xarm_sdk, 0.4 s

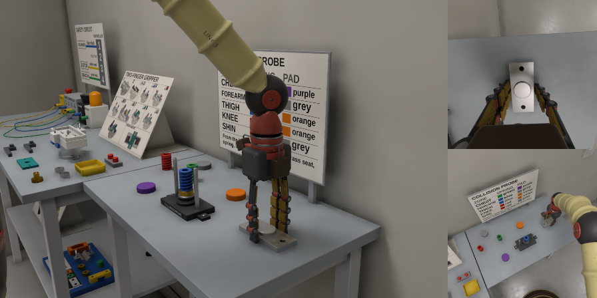R 730 -76 21, 1 0 -100, -93 -36 -1, 53. Camera 467 -797 422, 23 93 -28, 97 -24 -3
arm.set_servo_cartesian([729.6, -76.3, 21.1, -179.6, 0.0, -68.9])
arm.set_gripper_position(343)

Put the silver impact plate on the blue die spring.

arm.set_servo_cartesian([729.7, -76.2, 23.3, -179.7, 0.0, -68.9])
arm.set_gripper_position(282)
